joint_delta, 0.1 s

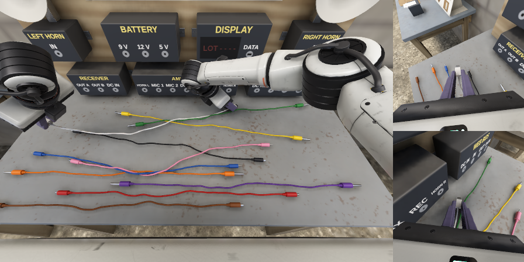R joints 89 -2 -117 58 -110 89 -55, 606 -139 20, 31 -57 -76, -87 -49 1, 17. L joints 123 58 -130 124 -113 97 -49, 431 414 136, 24 59 -77, 93 -37 0, 17. Torso joints 319. Base. Head 0 54. Camera 142 0 479, 59 0 -80, 0 -100 0

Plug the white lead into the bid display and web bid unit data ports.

R497502498504495490505483 L500498500498501499499483 B500500500
